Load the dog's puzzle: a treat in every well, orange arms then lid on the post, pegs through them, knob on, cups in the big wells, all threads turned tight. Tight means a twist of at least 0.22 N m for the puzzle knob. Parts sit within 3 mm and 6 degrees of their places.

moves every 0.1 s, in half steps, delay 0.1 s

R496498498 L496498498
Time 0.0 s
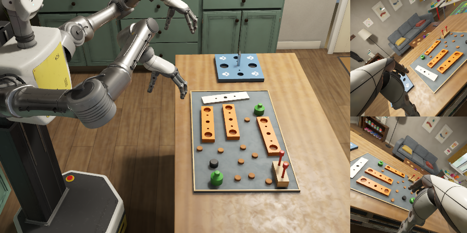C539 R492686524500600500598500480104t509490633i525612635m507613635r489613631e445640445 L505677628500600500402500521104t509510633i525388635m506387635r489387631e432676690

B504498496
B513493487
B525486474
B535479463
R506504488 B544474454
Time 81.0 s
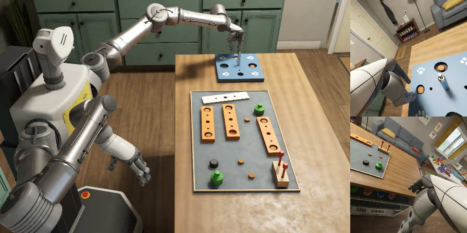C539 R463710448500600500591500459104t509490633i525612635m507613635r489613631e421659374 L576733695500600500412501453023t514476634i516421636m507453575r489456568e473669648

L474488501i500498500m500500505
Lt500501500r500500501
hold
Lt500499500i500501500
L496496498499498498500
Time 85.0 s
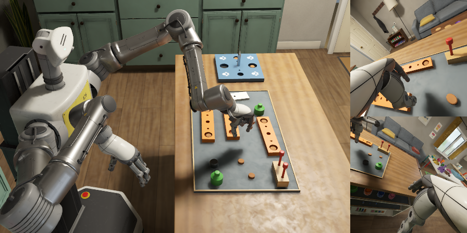C539 R464710448500600500591500459104t509490633i525612635m507613635r489613631e422659374 L564737518503600501412503452027t514479634i516419636m507453580r489457571e505654581

L491528395e515534401
L493542421e513540422
L496546454e510538449
L499530481
hold
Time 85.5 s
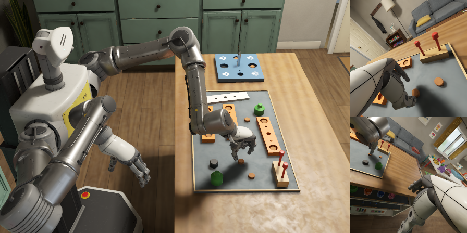C539 R464710448500600500591500459104t509490633i525612635m507613635r489613631e422659374 L563747500503600501412503452027t514479634i516419636m507453580r489457571e508662564

hold
hold
hold
hold
L499500506
L500500507
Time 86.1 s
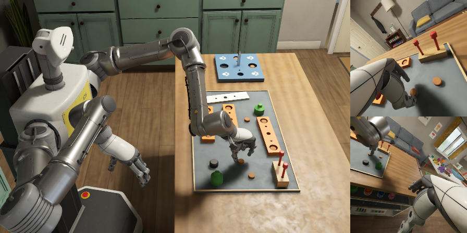C539 R464710448500600500591500459104t509490633i525612635m507613635r489613631e422659374 L563747500503600501412503452027t514479634i516419636m507453580r489457571e508662564

hold
hold
hold
L492514503502502499500t500498500i500503500
L489528505t501495500i500507500
L491530504t501492500i500510500
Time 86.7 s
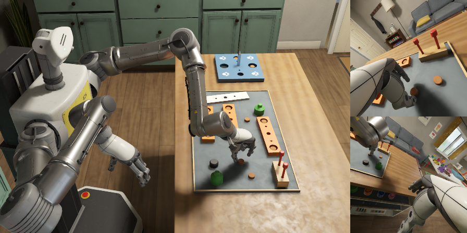C539 R464710448500600500591500459104t509490633i525612635m507613635r489613631e422659374 L562751501503600502412504453022t514476634i516423636m507453580r489457571e508664565

L497520502t502490500i501511500
L498510501t501490500i500507499
Lt501492500i500507499
Lt500498499i500505499m500500499
L499500506t500494498i501509498m500500497r500500498
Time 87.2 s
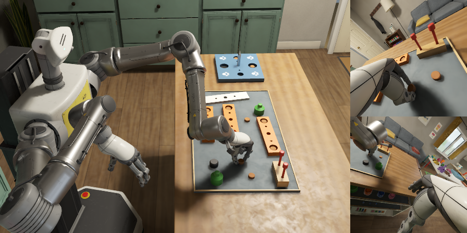C539 R463710448500600500591500459104t509490633i525612635m507613635r489613631e422659374 L562752500503600502412504453010t515469635i516432636m507453580r489457571e509665565

L499480516t500491497i502512497m500500496r500500497
L495456531t501490497r500500497
L493448559t501488497i502511497m500500497r500500497e490460554
L491458587t501488497m500500497r500500497e488460575
L491472605t501489498m500500497r500500497
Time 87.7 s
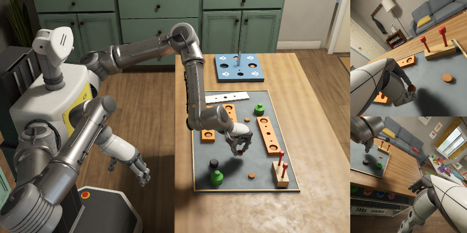C539 R463710448500600500591500459104t509490633i525612635m507613635r489613631e422659374 L561744511504600502412504453009t515469634i517434635m507453575r489457567e507658576

L491480607t500489498m500500497r500499497
L489492609t500489497m500500497r500499497
L489498601t500489497m500500497r500499497e480496586
L490512579t501489497m500500497r500499497e484502560
L493522552t500489497m500500497e493508535
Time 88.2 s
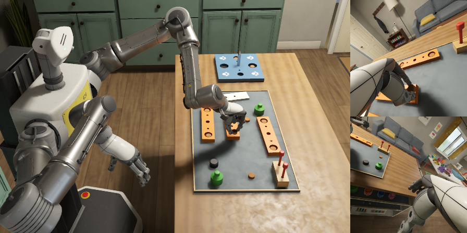C539 R463710448500600500591500459104t509490633i525612635m507613635r489613631e421659374 L559743536504600501412504453009t515469634i517434635m507453570r489455562e502655599

L497520524t500489497m500499498r500499498
Lt500489497m500499498r500498499
L500500503t501489497
Lt501489497
Lt501492498i501508498
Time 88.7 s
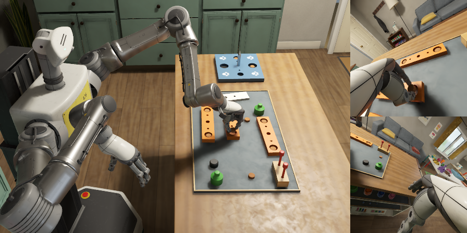C539 R464710448500600500591500459104t509490633i525612635m507613635r489613631e422659374 L559746539503600502412504453010t515468634i517434635m507452568r489453560e502656601

L500504503t500497499i500503499
L500508503t500501500i500499500r500501500
L500506503
Lt500501500i500499500
Lt500501500
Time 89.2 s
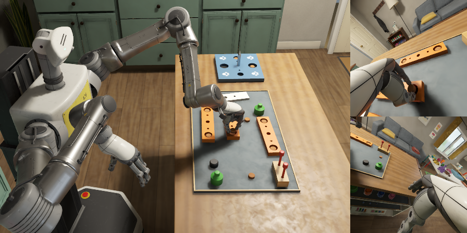C539 R464710448500600500591500459104t509490633i525612635m507613635r489613631e422659374 L559747540503600502412504453012t515470634i517432636m507452568r489454560e502657601

Lt500503500i500497500
Lt499506500i500492500m500501503r500501503
L500494500t499509500i500489500m500501508r500501506
L500474493i500490500m499501509r500501506
L502454479t499504500i499495500m499501508r500501506
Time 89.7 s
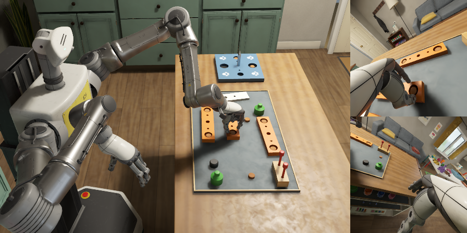C539 R464710448500600500591500459104t509490633i525612635m507613635r489613631e422659374 L559745539503600502412504453025t514478634i517421636m507453575r489455565e502656601

L505452449t500501500m499500505r500501505
L512466420r500501504e514488423
L516484402m500499502
L517496397
L517504397r500500501
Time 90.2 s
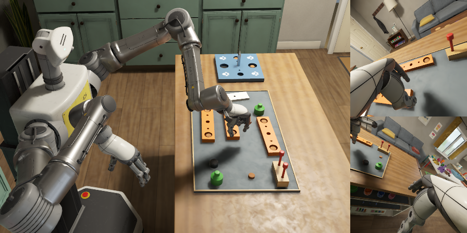C539 R464710448500600500591500459104t509490633i525612635m507613635r489613631e422659374 L563738520503600502412503453027t514480634i516420636m507453580r489456571e505654583

L515508398e514524396
L517510400
L517510400
L515516401
L514522406
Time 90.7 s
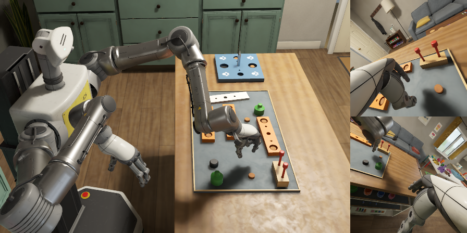C539 R464710448500600500591500459104t509490633i525612635m507613635r489613631e422659374 L567741493502600502412503453027t514480634i516420636m507453580r489456571e507662558

L511532430e494544420
L507536455
L503524480
hold
L500500503
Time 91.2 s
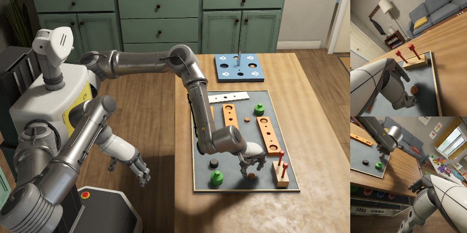C539 R464710448500600500591500459104t509490633i525612635m507613635r489613631e422659374 L569748482503600502412504453027t514480634i516420636m507453580r489456571e506669546

hold
L500500503t500498500i500503500
L500510503t501495500i500507500
L499522506t501492500i500510499
L498524504t501490500i500511499
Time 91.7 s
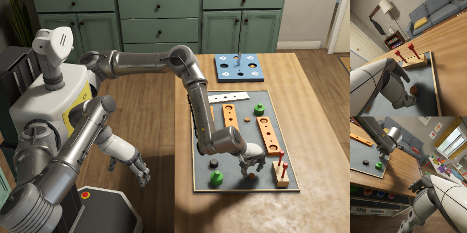C539 R464710448500600500591500459104t509490633i525612635m507613635r489613631e422659374 L570750482503600502412504453020t514475634i516425636m507453580r489456571e507671546

L500518503t502490500i500506500
L498508501t501491500i500504500
Lt500497500i500504500
Lt500500499i500502499
L501500504t500496498i501507498m500500499r500500499
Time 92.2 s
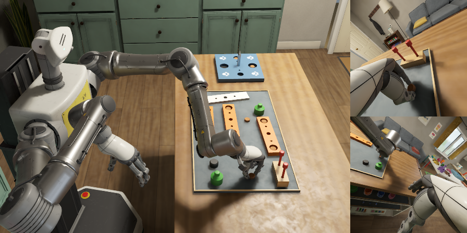C539 R463710448500600500591500459104t509490633i525612635m507613635r489613631e422659374 L570752482503600501412504453010t515469634i516431636m507453580r489456571e507672546

L499476513t501491497i502510497m500500496r500500497
L500448527t501488497i502511497
L502436560500498500500t501489497r500500497e502452550
L504448591500496500500t501489497m500500497r500500497e504452574
L508468610500496500500t501489497m500500497r500500497e505464590
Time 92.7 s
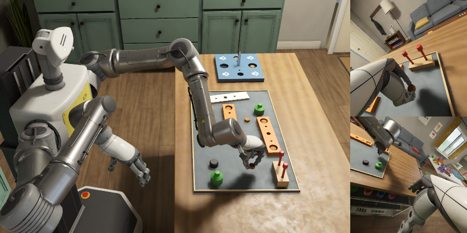C539 R463710448500600500591500459104t509490633i525612635m507613635r489613631e422659374 L570742493504600502412504452009t516468634i517433635m507453576r489456567e507663556

L510484616500496500500t501489498m500500497r500500497e503474594
L508494617t501490498m500500497r500499497
L508496617501496502500
L508496617t501490497m500500497r500499497
L508496617501496502500e489492587
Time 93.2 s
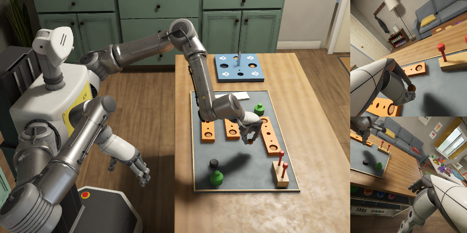C539 R464710448500600500591500459104t509490633i525612635m507613635r489613631e421659374 L573740522504600502414504450009t516468634i517433635m507452571r489455563e507658582

L506498619500496500500t501489497m500500497r500499498e483490586
L508498617500496500500e481494583
L507498616e478500582
L508498617501496502500t501490497m500499499r500499499e476502579
L508498617e473504579
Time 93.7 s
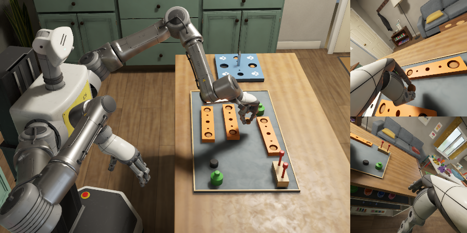C539 R464710448500600500591500459104t509490633i525612635m507613635r489613631e421659374 L575740552503600502415504447009t516468634i517433635m507452568r489454561e501656604

L507498616500496500500e470504575
L507498616500496500500e468508572
L508496615500496500500e466506566
L508496615500496500500e465508562
L507496616500496500500e465508557
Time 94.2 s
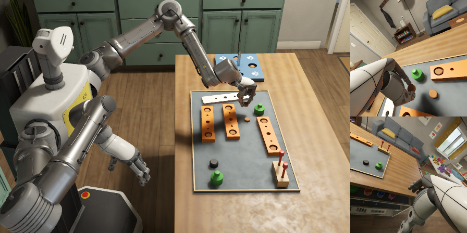C539 R464710448500600500591500459104t509490633i525612635m507613635r489613631e422659374 L577740581503600502417503444009t516468634i517433635m507451568r489453560e492657623

L507498616500496500500e465510554
L507496616e466510549
L506496614502496499500e467508543
L507498616e469512539
L507496613499496498500e471510535
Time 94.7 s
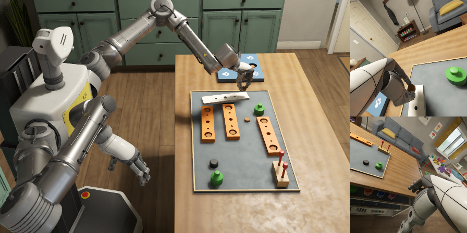C539 R464710448500600500591500459104t509490633i525612635m507613635r489613631e422659374 L579740611503600502419503442009t516468634i517433635m507451568r489453560e482659636

L507496616499496498500
L507496613502496499500
L507500613502496499500
L508508610
L505516607502496499500e495516511
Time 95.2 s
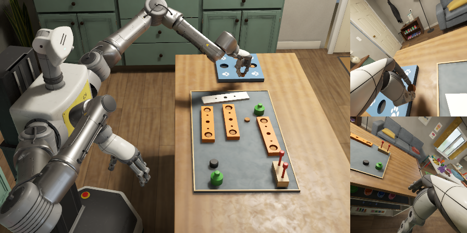C539 R464710448500600500591500459104t509490633i525612635m507613635r489613631e422659374 L582740640503600502420503440009t516468634i517433635m507451568r489453560e476663644

L504528581
L501536546
L500528517
hold
hold
